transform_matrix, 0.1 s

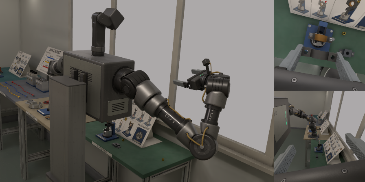R 323 -314 618, 10 99 -7, 94 -7 33, 110. L 411 443 195, 37 0 -93, -1 -100 0, 70. Base. Camera -778 -1217 920, 64 72 -26, 75 -65 6
right matrix: -0.326 0.940 0.101 0.323 0.099 -0.073 0.992 -0.314 0.940 0.333 -0.070 0.618; gripper: 0.110
left matrix: 0.928 -0.014 0.372 0.411 -0.014 -1.000 -0.003 0.443 0.372 -0.003 -0.928 0.195; gripper: 0.070
base: 0.000 0.000 0.000

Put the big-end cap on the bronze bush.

right matrix: -0.326 0.940 0.101 0.323 0.099 -0.072 0.992 -0.315 0.940 0.334 -0.069 0.618
left matrix: 0.927 -0.009 0.375 0.429 -0.008 -1.000 -0.005 0.442 0.375 0.001 -0.927 0.195; gripper: 0.060
